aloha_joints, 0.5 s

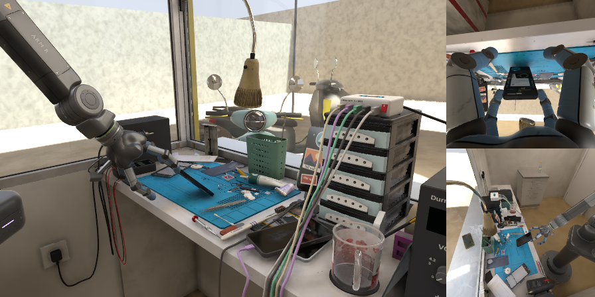R joints -54 13 -19 136 -37 -8 -7, 409 288 86, 49 38 -79, 1 90 44, 106, tips 0 -60 147, 60 0 147, -1 61 146, -62 0 146. Camera 641 -450 361, -8 96 -26, 100 7 -3
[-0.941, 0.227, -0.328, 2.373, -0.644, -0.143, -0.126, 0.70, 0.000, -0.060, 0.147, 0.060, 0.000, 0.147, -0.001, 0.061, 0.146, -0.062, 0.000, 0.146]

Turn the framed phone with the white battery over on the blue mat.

[-0.247, 0.253, 0.404, 2.312, -0.770, 0.111, -0.082, 0.60, 0.000, -0.060, 0.147, 0.060, 0.000, 0.147, -0.009, 0.047, 0.146, -0.047, 0.010, 0.145]
